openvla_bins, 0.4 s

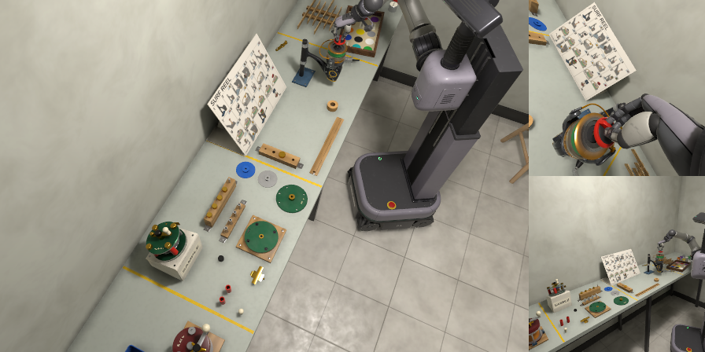R 305 -561 1727, 0 50 87, -98 -16 9, 2, tips 12 30 104, 20 45 105, 4 45 105, -9 36 47. Base. Camera 1515, 0 -50 -87

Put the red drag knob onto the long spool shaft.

127 135 138 128 128 128 0 128 128 128 128 128 128 128 128 128 128 128 128 128 128 128
